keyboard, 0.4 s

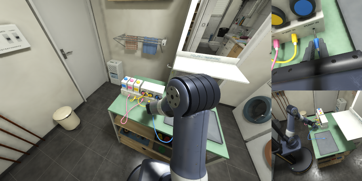R 162 617 477, 28 73 62, 91 0 -41, 15. Base. Camera 671, 0 67 74, 100 0 0

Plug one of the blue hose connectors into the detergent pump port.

> d5 w10 x15
